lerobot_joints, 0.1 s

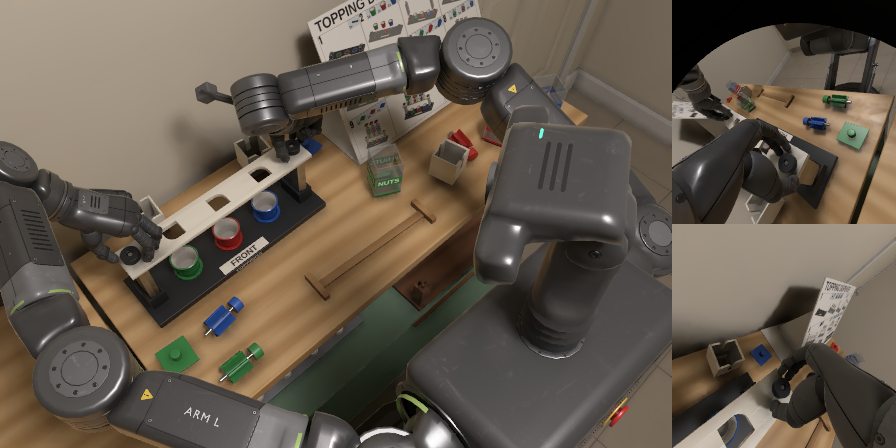R joints 115 4 -105 72 83 -105 123, 564 -46 149, 0 0 -100, 47 -88 0, 36, tips 14 21 124, 23 73 125, 6 72 125, -10 40 63, -22 39 58. L joints 105 36 -93 47 130 -107 -101, 549 283 149, 0 0 -100, 50 87 0, 36, tips 16 -21 124, 24 -72 126, 6 -73 125, -10 -40 64, -22 -40 57. Torso joints 229. Base. Camera -15 331 905, 43 -36 -83, -65 -76 -1
{"right_j1.pos": 115.5, "right_j2.pos": 3.9, "right_j3.pos": -105.0, "right_j4.pos": 71.7, "right_j5.pos": 82.7, "right_j6.pos": -105.2, "right_j7.pos": 123.2, "right_grip.pos": 38, "right_thumb_x.pos": 13.8, "right_thumb_y.pos": 21.0, "right_thumb_z.pos": 124.0, "right_index_x.pos": 23.3, "right_index_y.pos": 72.7, "right_index_z.pos": 124.9, "right_middle_x.pos": 6.2, "right_middle_y.pos": 72.3, "right_middle_z.pos": 125.1, "right_ring_x.pos": -9.5, "right_ring_y.pos": 40.3, "right_ring_z.pos": 62.7, "right_little_x.pos": -21.5, "right_little_y.pos": 39.0, "right_little_z.pos": 57.7, "left_j1.pos": 105.0, "left_j2.pos": 36.1, "left_j3.pos": -92.7, "left_j4.pos": 46.7, "left_j5.pos": 130.0, "left_j6.pos": -107.1, "left_j7.pos": -101.4, "left_grip.pos": 38, "left_thumb_x.pos": 15.9, "left_thumb_y.pos": -21.2, "left_thumb_z.pos": 124.2, "left_index_x.pos": 23.8, "left_index_y.pos": -72.3, "left_index_z.pos": 125.7, "left_middle_x.pos": 6.4, "left_middle_y.pos": -73.1, "left_middle_z.pos": 125.0, "left_ring_x.pos": -10.0, "left_ring_y.pos": -39.8, "left_ring_z.pos": 63.9, "left_little_x.pos": -21.7, "left_little_y.pos": -40.3, "left_little_z.pos": 57.0, "t1.pos": 229.3, "forward.pos": 0.0, "left.pos": 0.0, "turn_left.pos": 0.0}

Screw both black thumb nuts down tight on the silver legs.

{"right_j1.pos": 117.5, "right_j2.pos": 9.7, "right_j3.pos": -105.4, "right_j4.pos": 82.2, "right_j5.pos": 78.7, "right_j6.pos": -96.1, "right_j7.pos": 112.0, "right_grip.pos": 38, "right_thumb_x.pos": 14.0, "right_thumb_y.pos": 21.0, "right_thumb_z.pos": 124.0, "right_index_x.pos": 23.4, "right_index_y.pos": 72.3, "right_index_z.pos": 124.9, "right_middle_x.pos": 6.2, "right_middle_y.pos": 72.8, "right_middle_z.pos": 125.1, "right_ring_x.pos": -9.5, "right_ring_y.pos": 40.2, "right_ring_z.pos": 64.4, "right_little_x.pos": -21.5, "right_little_y.pos": 39.1, "right_little_z.pos": 58.9, "left_j1.pos": 105.7, "left_j2.pos": 44.2, "left_j3.pos": -92.0, "left_j4.pos": 58.8, "left_j5.pos": 130.1, "left_j6.pos": -93.9, "left_j7.pos": -82.7, "left_grip.pos": 38, "left_thumb_x.pos": 16.2, "left_thumb_y.pos": -21.1, "left_thumb_z.pos": 124.2, "left_index_x.pos": 23.8, "left_index_y.pos": -71.9, "left_index_z.pos": 125.7, "left_middle_x.pos": 5.8, "left_middle_y.pos": -73.1, "left_middle_z.pos": 125.0, "left_ring_x.pos": -9.9, "left_ring_y.pos": -39.7, "left_ring_z.pos": 65.4, "left_little_x.pos": -21.6, "left_little_y.pos": -40.4, "left_little_z.pos": 57.6, "t1.pos": 228.3, "forward.pos": 0.0, "left.pos": 0.0, "turn_left.pos": 0.0}
